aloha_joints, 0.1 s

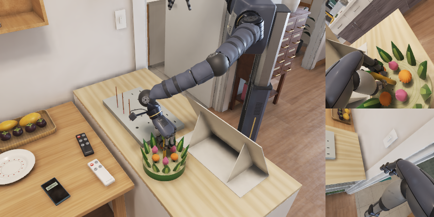R joints 145 56 -113 136 92 -78 78, 402 -181 455, 0 0 -100, 100 0 0, 96, tips 15 -12 123, 21 106 124, 4 106 125, -13 107 122, -28 104 102. L joints 78 59 -109 54 77 -92 138, 443 632 116, -4 -1 -100, 77 -64 -2, 7, tips 16 -36 125, 24 -57 126, 6 -58 126, -10 -40 62, -22 -40 56. Torso joints 822. Base. Camera 412 1485 959, 4 -80 -60, -100 -6 2
[1.359, 1.034, -1.901, 0.935, 1.347, -1.603, 2.402, 0.07, 0.016, -0.036, 0.125, 0.024, -0.057, 0.126, 0.006, -0.058, 0.126, -0.010, -0.040, 0.062, -0.022, -0.040, 0.056, 2.533, 0.974, -1.964, 2.369, 1.603, -1.356, 1.357, 1.00, 0.015, -0.012, 0.123, 0.021, 0.106, 0.124, 0.004, 0.106, 0.125, -0.013, 0.107, 0.122, -0.028, 0.104, 0.102, 0.822, 0.000, 0.000, 0.000]

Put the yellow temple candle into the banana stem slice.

[1.354, 1.035, -1.900, 0.934, 1.347, -1.599, 2.403, 0.00, 0.015, -0.040, 0.123, 0.024, -0.055, 0.125, 0.006, -0.056, 0.125, -0.010, -0.040, 0.062, -0.021, -0.040, 0.056, 2.534, 0.975, -1.963, 2.370, 1.604, -1.357, 1.357, 1.00, 0.015, -0.012, 0.123, 0.021, 0.106, 0.124, 0.004, 0.106, 0.125, -0.013, 0.107, 0.122, -0.028, 0.104, 0.102, 0.822, 0.000, 0.000, 0.000]
